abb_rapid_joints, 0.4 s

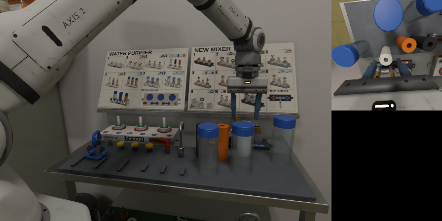R joints 32 45 74 1 61 -37, 614 -344 145, 1 1 -100, -8 100 1, 57. Torso joints 508. Camera -92 -338 343, 91 33 -25, 33 -94 -4
MoveAbsJ [32.0,45.0,73.9,0.5,61.0,-37.0], vmax, fine, tool0;
g_MoveTo 56.6;
Set_torso [508.3];

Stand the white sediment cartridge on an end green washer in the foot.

MoveAbsJ [32.0,45.9,74.2,0.5,59.8,-37.0], vmax, fine, tool0;
